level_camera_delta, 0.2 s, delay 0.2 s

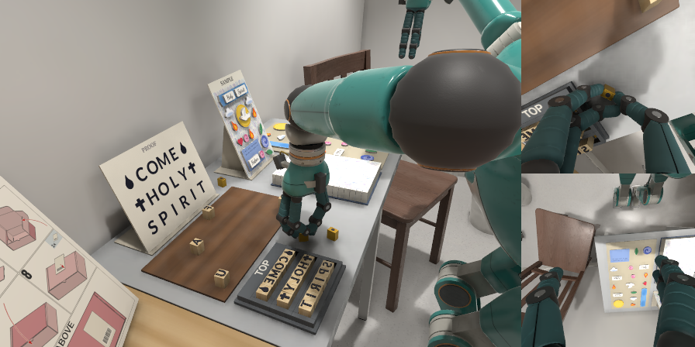R 383 180 995, 0 100 0, -47 0 -88, 126, tips 0 -75 146, 12 74 147, -12 74 147. L 64 419 553, -1 100 0, 83 1 55, 0, tips 0 15 147, 12 -14 147, -12 10 130. Base. Camera 1223, -2 47 88, 100 4 0

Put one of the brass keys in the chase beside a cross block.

R500500500 L500485500t500491496i500506498m500501499 B500500500
